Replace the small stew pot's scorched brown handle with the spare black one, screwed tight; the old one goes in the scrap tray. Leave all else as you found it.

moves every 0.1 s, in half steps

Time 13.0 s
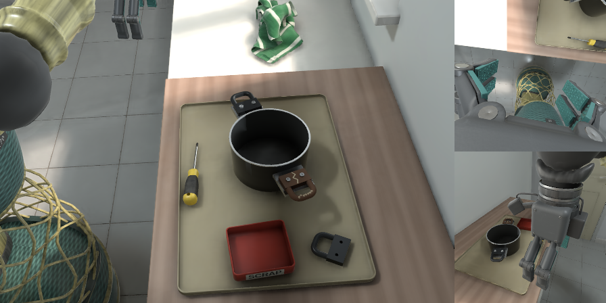C547 R449645483500600500486500401112e432588363

R500500500500500500460
R503504494500504500460
R508510481500512500460
R517520457500528500460
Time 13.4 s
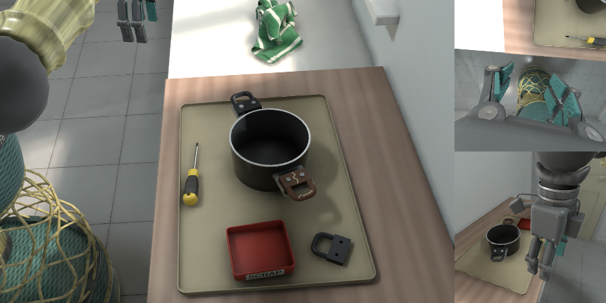C547 R451647480500600500479500402066e432589362

R526532434500546500474
R533542415500558500500
R538548404500564500500
R542550402500568500500
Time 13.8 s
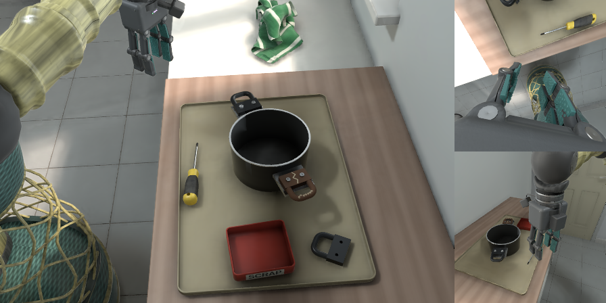C547 R458656461499600500439500421046e427589347

R541550400500568500500
R541550400500568500500
R539550400500568500500
R540550402498568498500
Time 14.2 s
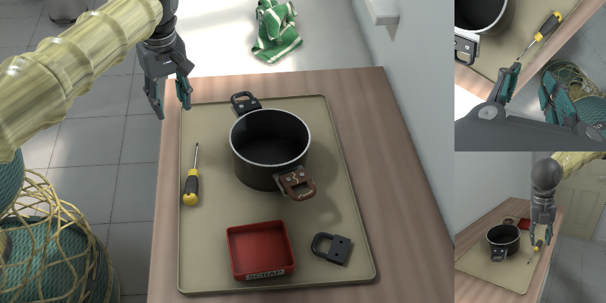C547 R467668439499600501407500462046e420592331

R540548404498566498500
R534542417500558500500
R526536434500544500500
R517530459498528498500
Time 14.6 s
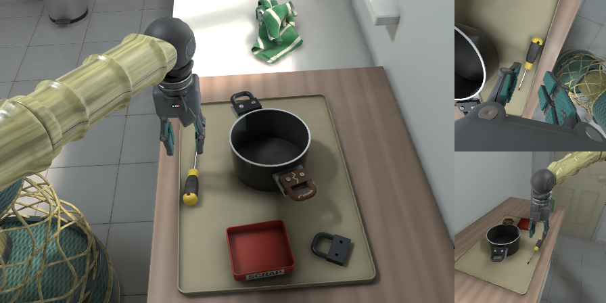C547 R474677422500600501400500501046e415594321

R508524483498512498500
R502516498500504500500
hold
hold
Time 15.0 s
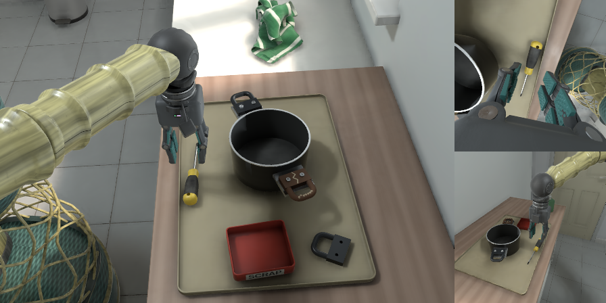C547 R475680421500600501400500505046e415595320

hold
hold
R500502498498500500490
R499510494
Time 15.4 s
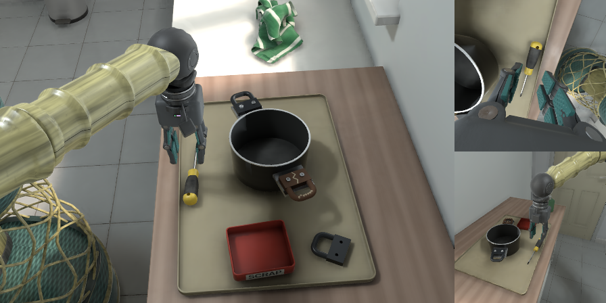C547 R475680420500600500400500504036e415595320

R500522488
R501542478
R502556471
R501560476
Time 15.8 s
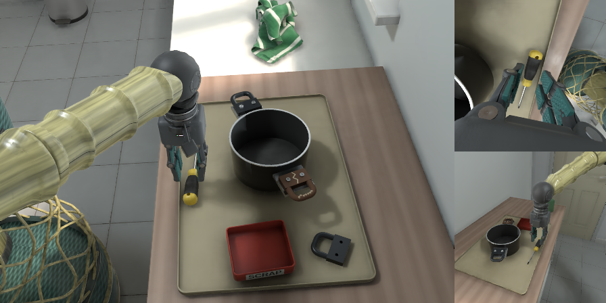C547 R475690415500600500400500505036e415599317

R500552486
R501536496
R504520499
R506508499
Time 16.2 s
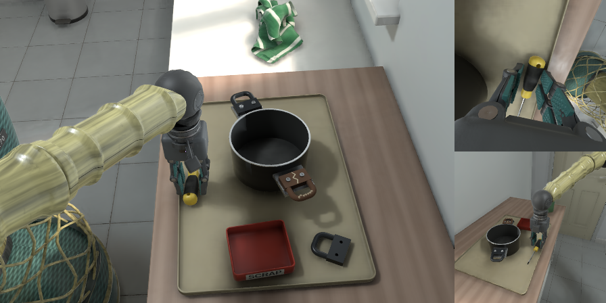C547 R476697414500600500400500504036e417602316

R510502499
R510500501
R508502501
R504508501
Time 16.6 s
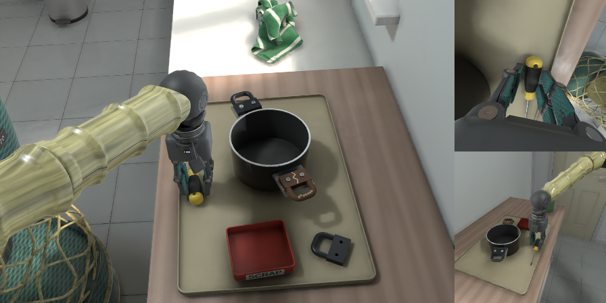C547 R477697414500600500400500505036e418603317

R502512500
R502516500
R500512502
R498506502
